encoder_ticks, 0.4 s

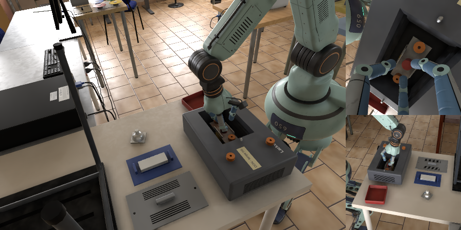R joints 18 13 112 5 62 -1, 326 -104 104, -29 11 -95, 89 -33 -31, 34, tips 0 -25 147, 22 13 147, -21 12 147. Torso joints 138. Base. Camera 825 254 664, -46 -60 -65, -74 67 -9
2253,2197,3323,2105,2752,2037,34,0,-25,147,22,13,147,-21,12,147,138,0,0,2048

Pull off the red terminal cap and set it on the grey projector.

2253,2204,3326,2105,2742,2037,34,0,-25,147,22,13,147,-21,12,146,138,0,0,2048
